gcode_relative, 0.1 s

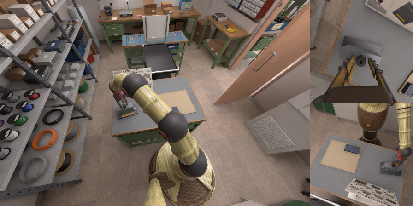R 632 364 148, 0 -1 -100, 43 -90 0, 46. Base. Camera 48 182 1027, 52 -12 -85, -22 -98 0

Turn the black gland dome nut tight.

G91 G1 X0.4 Y0.0 Z0.1 A0.0 B0.2 C11.4 S45.5
